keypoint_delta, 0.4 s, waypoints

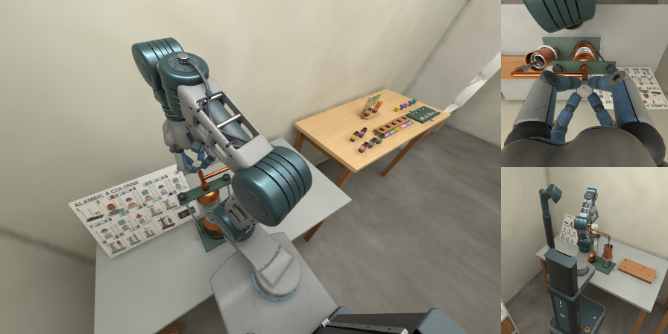R -159 362 339, 0 100 0, -97 0 25, 25, tips 0 -21 156, 22 0 156, 0 23 156, -22 0 156. Base. Camera 837, 0 75 67, 100 0 0

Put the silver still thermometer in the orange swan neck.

R501510500486500503514500496t500520489i467501479m500467478r533501479 B500500500
